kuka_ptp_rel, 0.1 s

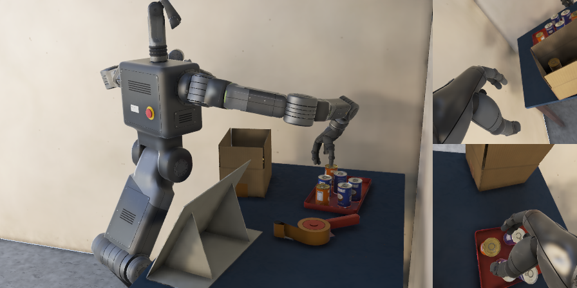R joints 71 66 -81 77 109 -78 -66, 419 -414 947, -22 -19 -96, 23 94 -24, 64, tips 15 7 125, 24 86 126, 7 86 126, -10 40 66, -21 39 59. L joints 53 74 -42 121 90 -58 -4, 418 246 1114, 13 -12 -98, -69 70 -17, 75, tips 15 -2 124, 24 -92 125, 6 -91 125, -10 -40 66, -21 -39 59. Torso joints 377. Base. Camera -1048 -1508 1592, 62 72 -30, 75 -66 -4

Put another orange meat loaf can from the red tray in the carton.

R: PTP_REL {A1 -1.44, A2 -0.64, A3 0.04, A4 -1.08, A5 -0.06, A6 1.16, A7 -1.00}
R: GRIP(64.4)
L: GRIP(75.1)
